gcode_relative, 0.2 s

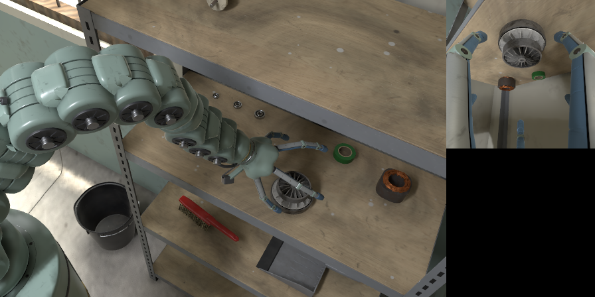R 593 -360 124, 53 -44 -72, 82 8 56, 182, tips 0 -98 192, 93 -30 192, 58 80 191, -58 80 191, -93 -30 192. Camera -29 -488 984, 55 29 -79, 50 -86 3

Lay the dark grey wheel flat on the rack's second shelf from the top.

G91 G1 X2.5 Y-1.6 Z-0.1 A-0.5 B-0.1 C0.0 S182.3
